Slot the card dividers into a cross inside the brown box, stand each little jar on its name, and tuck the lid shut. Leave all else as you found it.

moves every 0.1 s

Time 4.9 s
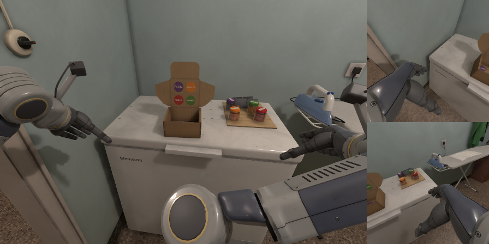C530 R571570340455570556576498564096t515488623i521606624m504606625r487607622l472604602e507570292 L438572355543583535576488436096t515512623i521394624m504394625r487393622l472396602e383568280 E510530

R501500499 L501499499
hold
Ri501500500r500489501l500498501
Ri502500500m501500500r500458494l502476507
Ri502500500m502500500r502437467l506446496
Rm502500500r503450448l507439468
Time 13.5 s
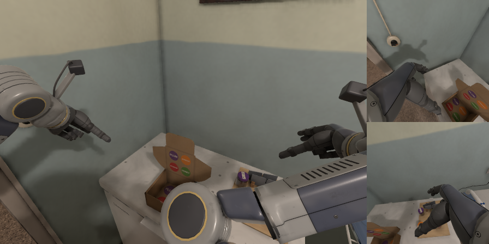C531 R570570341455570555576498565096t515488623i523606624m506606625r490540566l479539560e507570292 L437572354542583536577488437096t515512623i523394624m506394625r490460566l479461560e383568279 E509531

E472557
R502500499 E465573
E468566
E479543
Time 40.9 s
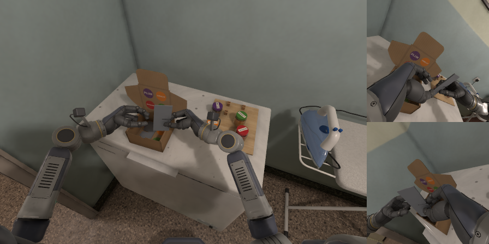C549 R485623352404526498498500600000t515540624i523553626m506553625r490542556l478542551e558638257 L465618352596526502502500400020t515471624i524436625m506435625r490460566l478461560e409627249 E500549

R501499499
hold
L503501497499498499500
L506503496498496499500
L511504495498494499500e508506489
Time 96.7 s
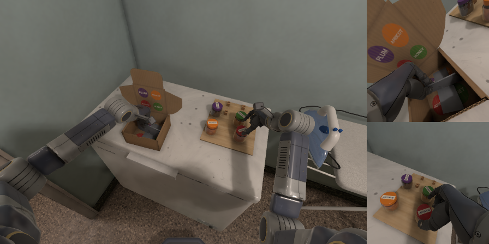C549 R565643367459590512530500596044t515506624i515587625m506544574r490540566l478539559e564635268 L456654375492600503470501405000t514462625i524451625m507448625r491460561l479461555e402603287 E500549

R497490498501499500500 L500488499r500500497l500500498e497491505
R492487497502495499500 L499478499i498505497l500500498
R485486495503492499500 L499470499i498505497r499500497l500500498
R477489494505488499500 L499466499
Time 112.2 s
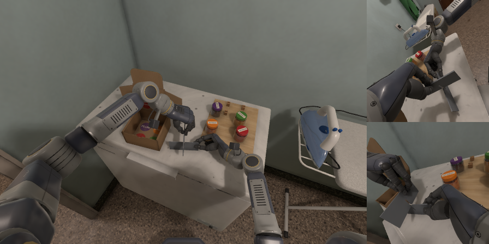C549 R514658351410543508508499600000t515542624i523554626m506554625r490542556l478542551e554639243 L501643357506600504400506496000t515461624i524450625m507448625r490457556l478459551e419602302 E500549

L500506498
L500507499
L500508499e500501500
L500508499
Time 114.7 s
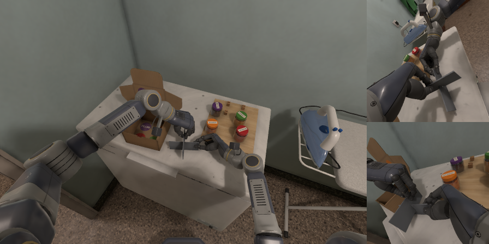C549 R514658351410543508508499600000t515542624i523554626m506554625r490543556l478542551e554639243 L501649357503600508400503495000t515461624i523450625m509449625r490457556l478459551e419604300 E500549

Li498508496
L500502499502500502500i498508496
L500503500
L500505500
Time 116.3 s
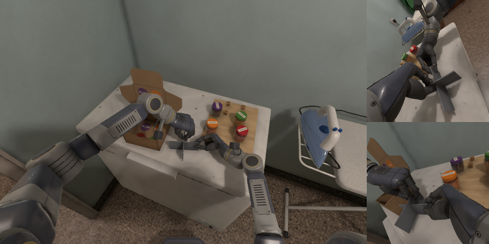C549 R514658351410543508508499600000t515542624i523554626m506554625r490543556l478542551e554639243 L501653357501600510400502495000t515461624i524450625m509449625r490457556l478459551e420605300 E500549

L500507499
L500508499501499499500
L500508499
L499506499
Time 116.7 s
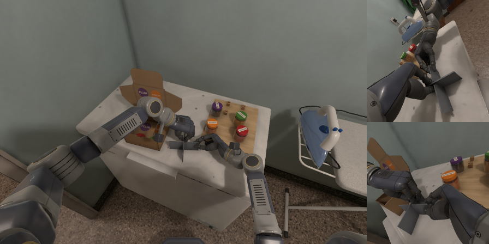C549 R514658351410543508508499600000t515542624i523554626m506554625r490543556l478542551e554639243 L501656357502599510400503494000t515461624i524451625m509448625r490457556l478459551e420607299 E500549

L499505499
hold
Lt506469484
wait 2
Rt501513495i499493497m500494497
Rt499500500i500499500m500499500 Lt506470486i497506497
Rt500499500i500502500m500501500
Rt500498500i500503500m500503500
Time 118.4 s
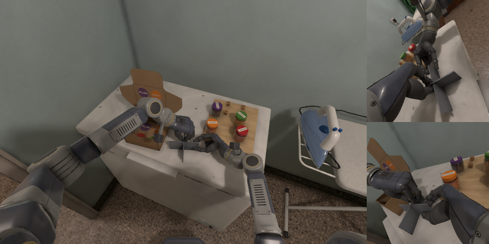C549 R515658351410543508508499600017t514531625i523563626m506563625r490540562l479540558e554639243 L501656357502599510400503494000t515461624i524450625m509448625r490457556l478459551e420607298 E500549

R512494498r500500502 L500500499i499505497
R517492497r500500502 L500496499e498495502
R517492497r500500502 L500493499
R513493498r500500502 L500490499
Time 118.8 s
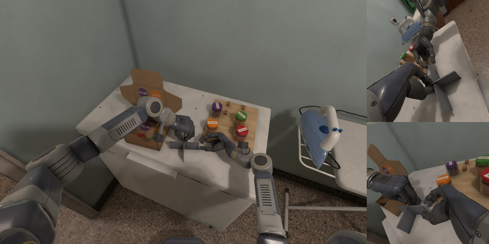C549 R521655350410543508508499600017t514530625i523563626m506563625r490540565l478539559e554639243 L501655357502599510400502494000t516461624i524450626m509448625r490457556l478459551e420606299 E500549

R509495498 L500491498
hold
hold
hold
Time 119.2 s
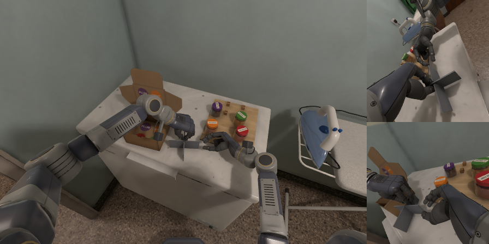C549 R523654350410543508508499600017t514530625i523563626m506563625r490540566l479539559e554639244 L501653357502599511400502494000t516461624i524450626m509448625r490457556l478459551e419605299 E500549

R501494499 L499495499499499500500
R504488499 L499489499498497499500
R509482500500501499500 L499480500498494499500
R514479501500502497500 L498474500497492499500
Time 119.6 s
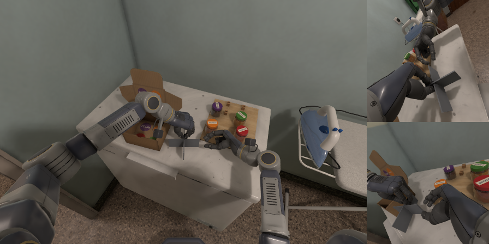C549 R525650350410543509509499600017t514530625i523563626m506563625r490540566l479539559e554639244 L501648357502600508401503489000t516461624i524450626m509448625r490457556l478459551e418604299 E500549

R521481504499502493500 L497470500498489499500
R526487508497503488500 L496469500499486500500e490487503
R528491511496504485500 L494470500499484500500e489486503
R530494512497504484500 L493473500499483500500
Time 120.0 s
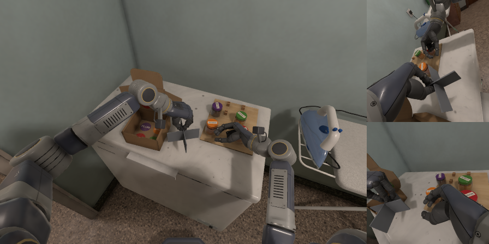C549 R536644354419558511514500599017t514530625i523563626m506563625r490540566l479539559e556639251 L499635357502600506405503469000t516461624i524450626m509448625r490457556l478459551e414599300 E500549

R531495512497504484500 L487479501500483500500
R531495512497504484500 L481486502500483500500
R530496512496504483500 L476493503500483500500
R530498513496504483500 L473497504500483500500t506471486i498504498m496514492
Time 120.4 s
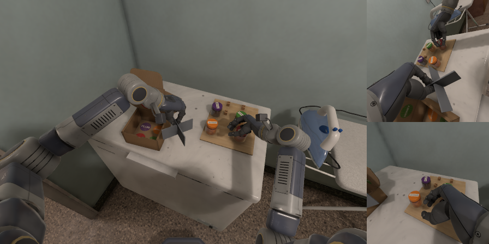C549 R551643360437576512520501598017t514530625i523563626m506563625r490540566l479539559e560638260 L491629358500600506416504445000t516461624i524450626m509448625r490457556l478459551e408598297 E500549

R529498513497504483500 L471498505500482500500e485500488
R527498511497504484500e512494517 L471498505500482500500
R521498508498504488500 L472498506500483500500i498506497m497512493
R513499505499502493500 L473499507500483501500
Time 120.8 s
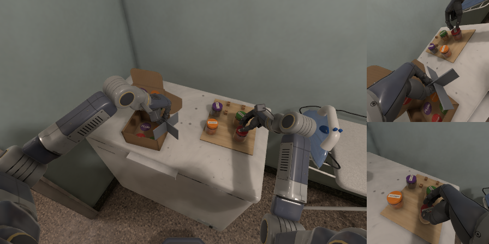C549 R563643366456589512526500597017t515530625i523563626m506563625r490540566l479539559e565635267 L478628361499600506434504425000t516461624i524449626m508449625r490457556l478459551e402598291 E500549

R506499502 L474500510500483501500
R502499500500500499500 L475501512500483500500
L475502513500483500500
L475502514500484500500
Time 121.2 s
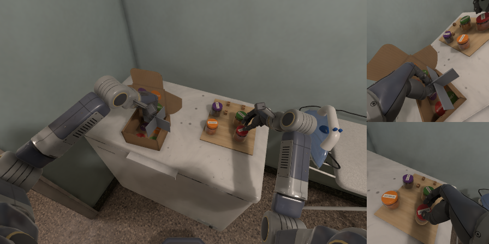C549 R565643367459590512526500596017t515530625i523563626m506563625r490540566l479539559e565635269 L467629366497600505456503410000t516461624i524449626m509449625r490457556l478459551e401599289 E500549

L476503514500484500500e499498500
L478503513500485501500
L481504512500488501500
L485505510500491500500
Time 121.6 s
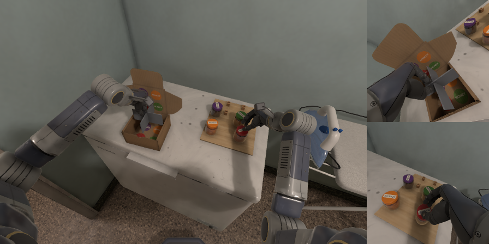C549 R565643367459590512526500597017t515530625i523563626m506563625r490540566l479539559e565635268 L457630372496600504477503403000t516461624i524449626m509449625r490457556l478459551e400599289 E500549

L490505507500494500500
L495503504
L498501501501499500500
hold
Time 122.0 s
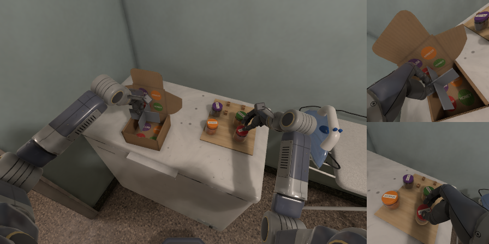C549 R565643367459590512526500597017t515530625i523563626m506563625r490540566l479539559e565635268 L453632375496600504483503402000t516461624i524449626m509449625r490457556l478459551e401600289 E500549

hold
hold
hold
R500500499i501500500 Lt504471486i499506497m496513492
Rt500496501i500506501m500497498
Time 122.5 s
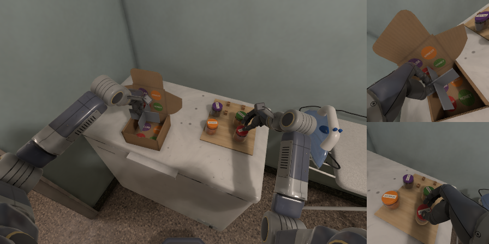C549 R565643367459590512526500597017t514530625i524563626m506563625r490540566l479539559e565635268 L453632375496600504483503402000t516461624i524449626m509449625r490457556l478459551e401600288 E500549

Rt500483502i498520502m499486485
Rt500469501i496533501m499480467 Li498505498
Rt501464498i494534497m500488460
Rt501474496i494522495m501495470
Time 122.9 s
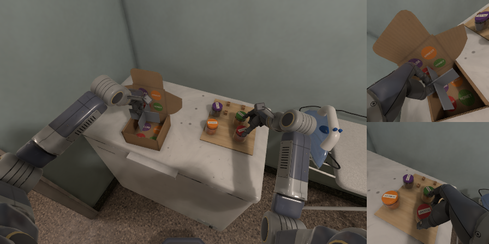C549 R565643367459590512526500597060t515497625i518600626m505543586r490540566l479539559e565635268 L453632375496600504483503402000t516461624i524449626m509449625r490457556l478459551e401600288 E500549

hold
Rm501499494
Ri499503499m500500495
hold
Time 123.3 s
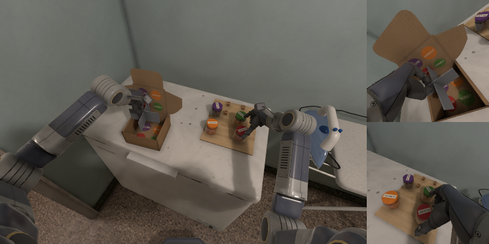C549 R565643367459590512526500597070t515488623i515604624m506543575r490540566l479539559e565635268 L453632375496600504483503402000t516461624i524449626m509449625r490457556l478459551e401600288 E500549

Rm500501498
hold
L500500499500501500500
L501501499500503500500
L501503499499505500500
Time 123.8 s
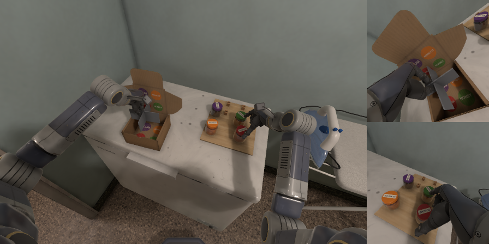C549 R565643367459590512526500597071t515488623i515605624m506544574r490540566l479539559e565635268 L454632375496600504481503402000t516461624i524449626m509449625r490457556l478459551e401600288 E500549

L501507499499506500500
L500514499500506500500
L501524498e501509494
L500531498500501500500e503511494
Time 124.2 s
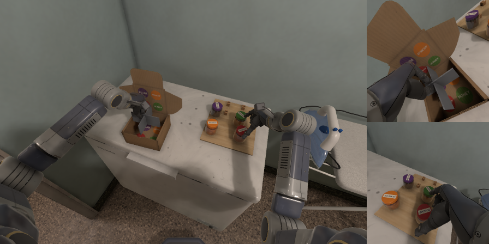C549 R565643367459590512526500597071t515488623i515605624m506544574r490540566l479539559e565635268 L454639375496600504473502404000t516461624i524449626m509449625r490457556l478459551e401602287 E500549

L499533499e505513494
R500499499 L500530499
L500523499
L500515499t504471486i499506497m496512493
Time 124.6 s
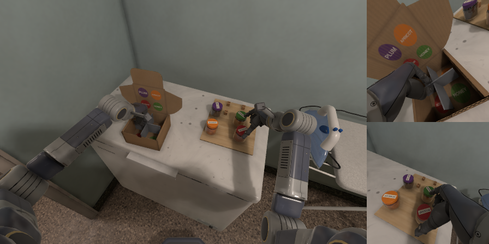C549 R565643367459590512526500597071t515488623i515605624m506544574r490540566l479539559e565635268 L454652375496600503473502404000t516461624i524449626m509449625r490457556l478459551e403608284 E500549

L501510499
L501506499
Li498505498
Lt502482493i499502499m497508496
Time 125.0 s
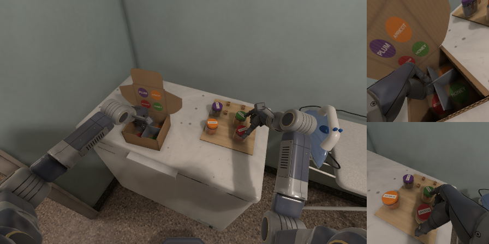C549 R565643367459590512526500597071t515488623i515605624m506544574r490540566l479539559e565635269 L454655375496600504473502404000t516461624i524449626m509449625r490457556l478459551e404609283 E500549

Lt500497499i500501500m499501499
Lt500501500i500499501m501499500
Lt500502500i500497501m501498500
Lt500503500i500495501m501497500
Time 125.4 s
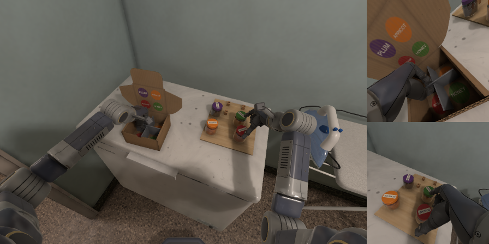C549 R565643367459590512526500597071t515488623i515605624m506544574r490540566l479539559e565635269 L454655375496600504473502404001t516464625i524448626m509447625r490457556l478459551e404609283 E500549

Lt500505499i501492500m501492499r500501501l500501501
Lt500508500i499489500m499490500r500503503l501502503
Lt499504500i500490500m499493500r500502506l501502505
Lt499501500i499495499m498497501
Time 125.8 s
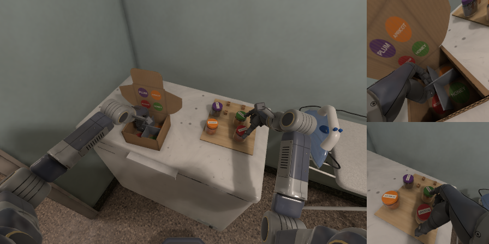C549 R565643367459590512526500597071t515488623i515605624m506544574r490540566l479539559e565635269 L454655375496600504473502404018t516470624i524437627m508438625r490460559l479461554e404609283 E500549

Lm498499501r500500503
Lt500499500i500501499r500500502l500500502
Lm499500500r500500502
Lr500500502l500500502
Lr500500502
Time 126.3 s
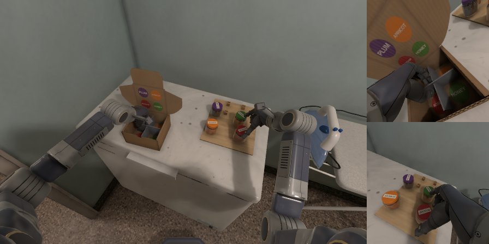C549 R565643367459590512526500597071t515488623i515605624m506544574r490540566l479539559e565635268 L454655375496600504473502404017t515469624i524437626m506437625r490460564l478461558e404609283 E500549

Lr500500502l500500502
Rt500510501i500494501 Lr500500502
Rt500516501i500489501
R500499499500500499500t500514501i500488501
Rt500501500i500496500
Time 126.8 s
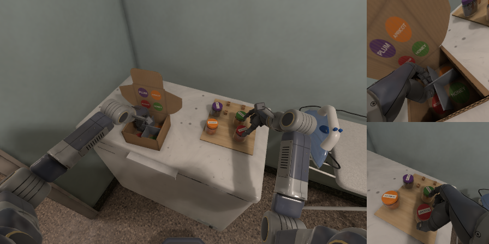C549 R565643367459591512526500596051t515502625i515594625m506544574r490540566l479539559e565635269 L454655375496600504473502404017t515469624i524437626m506437625r490460566l478461559e404609283 E500549

Rt500509500i500488501m500500499r500500499l500500499
Rt500504500i500494500m500499500r500500501l500499500
Rm500500501l500500501
Rt500507500i500493500m500500499r500500499l501500500
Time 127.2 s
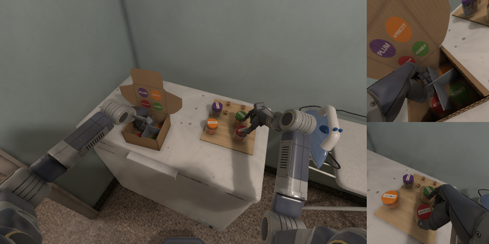C549 R565643367459591512526499597043t515507625i515586625m506543574r490540566l478539559e565635269 L454655375496600504473502404017t515469624i524437626m506437625r490460566l478461559e404609283 E500549

Rt500499500i500501500m500501500r499500500l501500500
R500501499t500499500i500499500 L500497499
R500505499499500500500t500499500m500500501r500500501 L500492499
R500510499 L496484498500500499500
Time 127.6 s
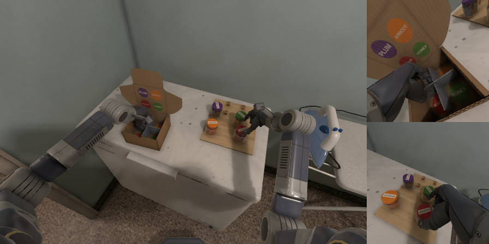C549 R565644367459591511526500596041t515508625i515585626m506544574r490540566l479539559e565635268 L454654375496600504473502404017t515469624i524437626m506437625r490460566l478461559e403609283 E500549

R500514499 L488476497501500498500
R500515499 L478470496501500496500e484489491
R500512499 L465469495502501494500e479489484
R500508499 L464474495502501494500
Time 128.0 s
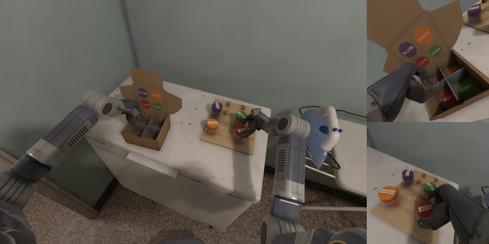C549 R565650367459591511526500597040t515509625i515584625m506544575r490540566l479539559e564636266 L444642373502600506473506404017t515469624i524437626m506437625r490460566l478461559e397605279 E500549

L480486497
L495496499500500499500
hold
Rt500504500i500495500
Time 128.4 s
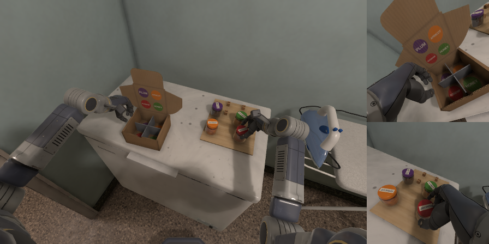C549 R565651367459591511526500597040t515509625i515584625m506544575r490540566l479539559e564636266 L439639373505600507473508404017t515469624i524437626m506437625r490460566l478461559e395604276 E500549

hold
Ri500495500
Rt500503500i500495500
Rt500503500i500495500
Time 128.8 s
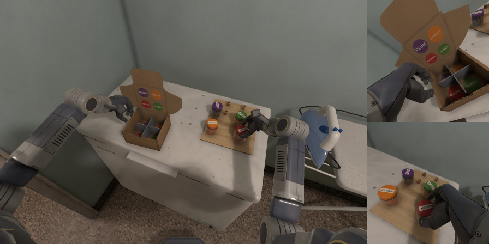C549 R565651367459591511526500597033t515513625i515578626m506544575r490540566l479539559e564636266 L439639373505600506473508404017t515469624i524437626m506437625r490460566l478461559e395604276 E500549

R501500499t500504500i499500500
Rt500499500i500499500
Rt500504499i501494499m500500499r500500499
Rt500510498i501488498m500500497r500500497l500500498
Rt500515498i501485497
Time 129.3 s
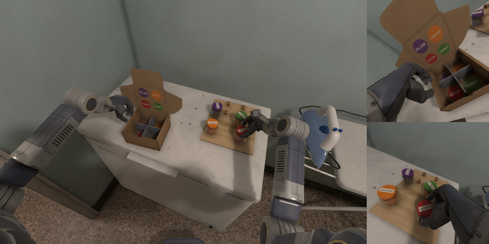C549 R565651367459591511526500597030t515515624i515575625m506544573r490540565l479539559e564636266 L439639373505600506473508404017t515469624i524437626m506437625r490460566l478461559e395604276 E500549

Rm500500497r500500497l501500497
Rt501515498i502485498m500500497r500500497
Rm500500497r500500497l501501497
Rm500500497r500500497
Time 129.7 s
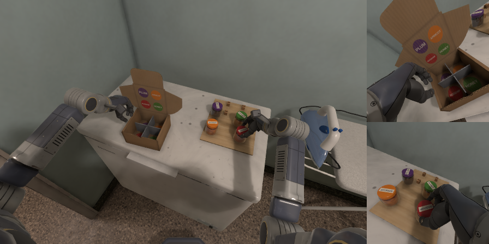C549 R565651367459591511526500597029t515515624i516575625m506544569r490540561l479539556e564636266 L439639373505600506473508404017t515469624i524437626m506437625r490460566l478461559e395604276 E500549

Rt501515498m500500497r500500497l500500498
R499497499i501486497m500500497l500500498 L498498499
R498492499m500500497r500501497l500500498 L492494498501500499500
R493485499500499500500 L482489497502500497500
